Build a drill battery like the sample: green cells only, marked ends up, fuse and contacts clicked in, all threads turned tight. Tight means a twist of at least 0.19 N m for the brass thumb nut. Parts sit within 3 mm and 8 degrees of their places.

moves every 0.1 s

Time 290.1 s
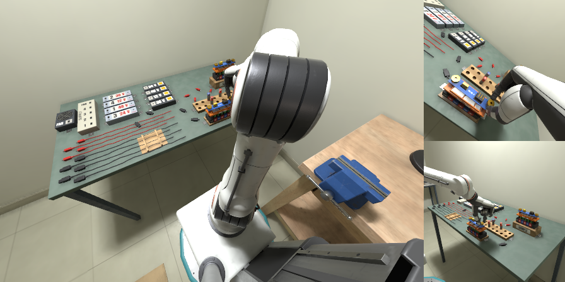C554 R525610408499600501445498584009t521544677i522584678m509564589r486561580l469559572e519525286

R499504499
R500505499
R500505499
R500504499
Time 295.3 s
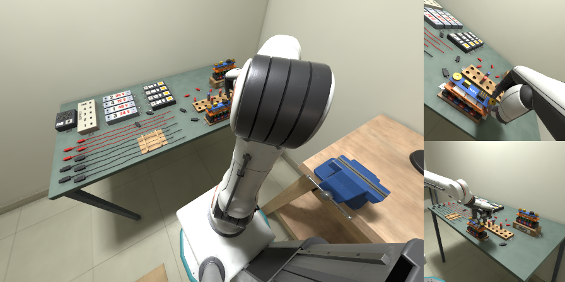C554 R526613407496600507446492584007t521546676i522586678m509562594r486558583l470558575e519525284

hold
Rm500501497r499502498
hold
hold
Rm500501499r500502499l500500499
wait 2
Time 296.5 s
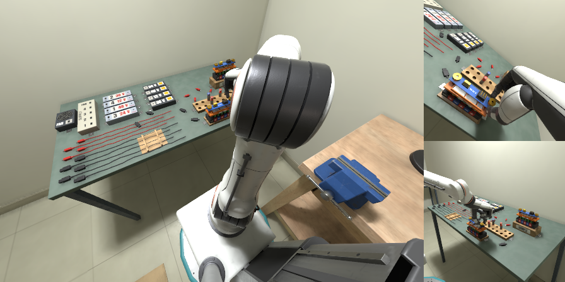C554 R526613408496600507446492584013t518542676i525591678m509563594r486559584l469558576e519525284

Rt484508500i514493500m500500503r500500502l501500502
Rt490509500i510492500r500500502
Rt500510500i502491499m500500502l500500502
Rt509513499i495486497r500499501
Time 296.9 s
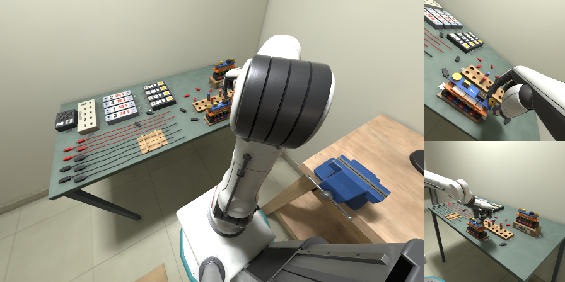C554 R526613408496600507446492584000t504552677i540583679m509563597r486559586l469558578e519525284

Rt512514498i492483495r500499501
Rt513509499i494488496m500500501
Ri495489496r500500501
Rt514509498i494489495
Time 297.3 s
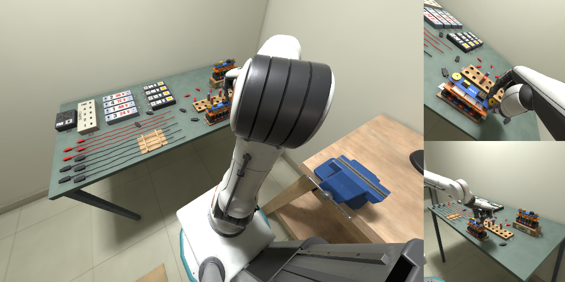C554 R526613408496600507446492584000t506554677i536581679m509563598r486558587l469558579e519525284

Rt515510497i494489495l501500501
Rt515511496i493488494m500500501
Rt515512495i494487494
Rt514514495i495486494
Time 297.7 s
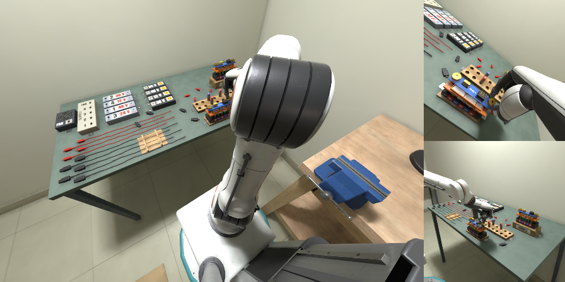C554 R526613408496600507446492584004t512549677i530585679m509563599r486558588l469558580e519525284

Rt512515495i496485495
Rt511516495r500500501
Rt504499500i498501500
Rt502496500i500504500
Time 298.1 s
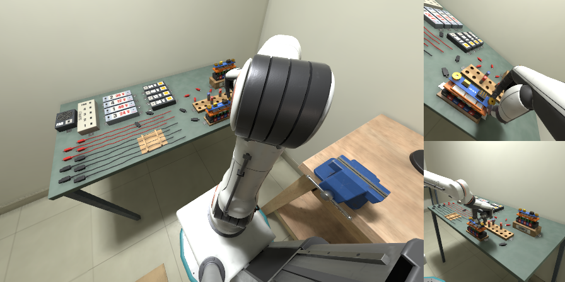C554 R526613408496600507446492584007t520547677i522587678m509563599r486558589l470558580e519525284

Rt501495500i501504500
Rt496498500i505502500
Rt488502500i511499500
Rt484507500i514494500
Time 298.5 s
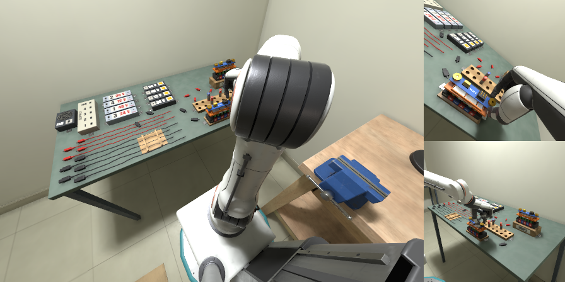C554 R525613407496600507446492584013t518542677i526590679m509563599r486558589l470558580e519525284

Rt486508500i512492500
Rt495509499i505491499
Rt505512498i497488497
Rt512515498i493484495
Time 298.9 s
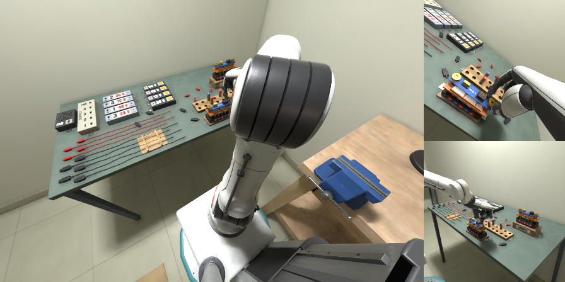C554 R526613408496600507446492584000t504552676i540583679m509563599r486558589l470558580e519525284

Rt514509499i493487496
hold
Rt513508499i494489496
Rt513510497i494489495
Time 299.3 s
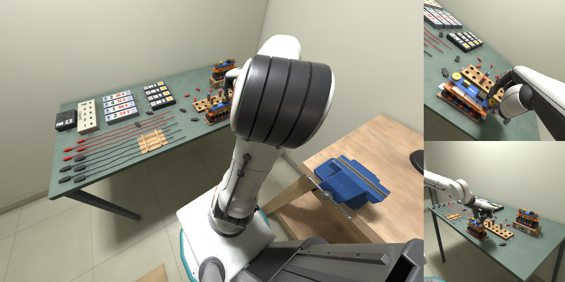C554 R526613408496600507446492584000t508553677i536581679m509563599r486558589l470558580e519525284

Rt514511497i494488495
Rt514512496i494488495
Rt514513495i494487494
Rt514515495i495486494
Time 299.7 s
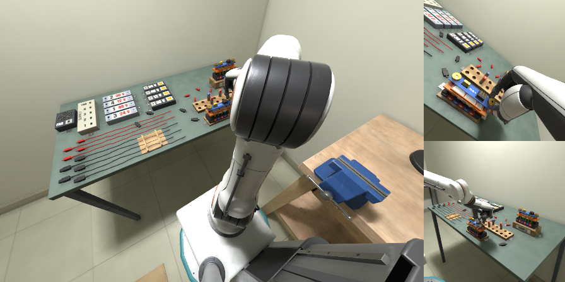C554 R526613408496600507446492584005t514548677i527585679m509563599r486558589l470558580e519525284

Ri497485495
Rt505499500i497500500
Rt503497500i499503500
Rt502495500i500504500
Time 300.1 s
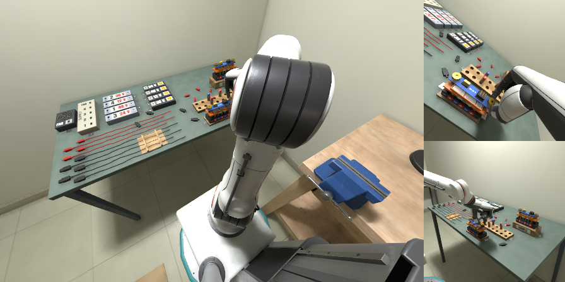C554 R526613408496600507446492584008t519546677i522588679m509563599r486558589l470558580e519525284

Rt499497500i503503500
Rt491500500i509500500
Rt485505500i514496500
Rt485508499i514492499
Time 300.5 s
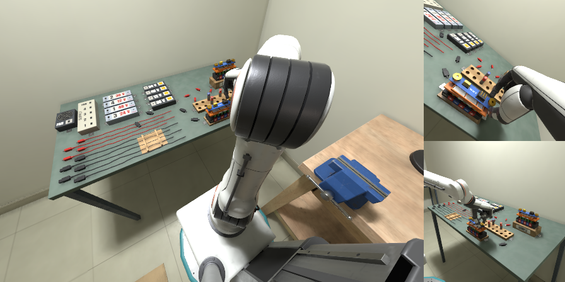C554 R525613407496600507446492584011t512544677i532589679m509563599r486558589l470558580e519525284

Rt492509499i508492499
Rt502511499i500490498
Rt509513499i494485497
Rt512514498i492483495
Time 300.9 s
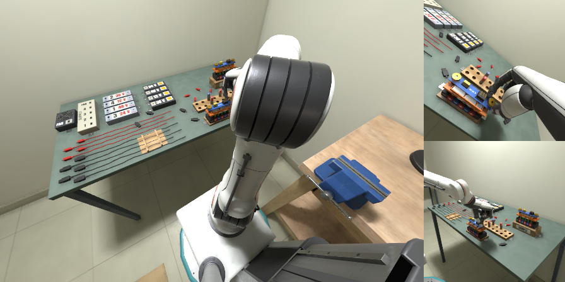C554 R526613408496600507446492584000t506554676i538580678m509563599r486558589l470558580e519525284

Rt512509499i494489496
Rt513508499
Rt514509498i495490496
Rt515510497i494489495
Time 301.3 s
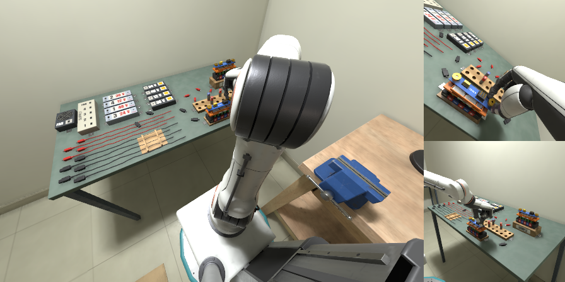C554 R526613408496600507446492584000t508552677i535581679m509563599r486558589l470558580e519525284

Rt515511496i493488495
Rt515512496i493487495
Rt514514495
Rt513516495i496485495
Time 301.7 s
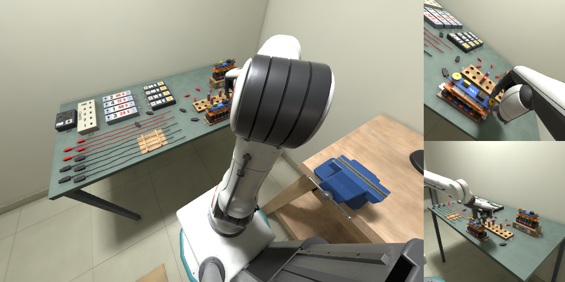C554 R526613408496600507446492584005t514548677i527585679m509563599r486558589l470558580e519525284

hold
Rt504498500i498502499
Rt502495499i500505499
Rt500495500i501504500
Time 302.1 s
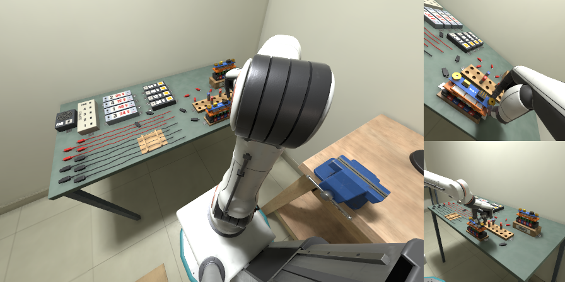C554 R526613408496600507446492584010t520544676i522589678m509563599r486558589l470558580e519525284

Rt495498500i506502500
Rt487503500i512498500
Rt484508500i515493500
Rt488509500i511492500
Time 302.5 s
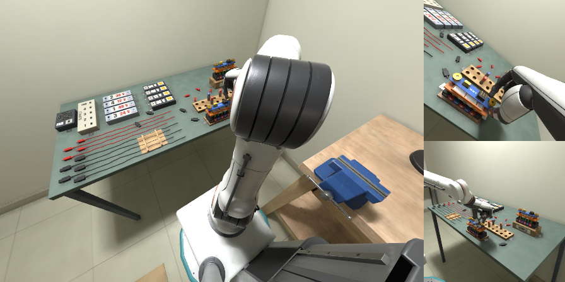C554 R525613407496600507446492584009t508545677i535588678m509563599r486558589l470558580e519525284

Rt497510500i503491499
Rt507513499i496487497
Rt512514498i492483495
Rt514509499i494487496
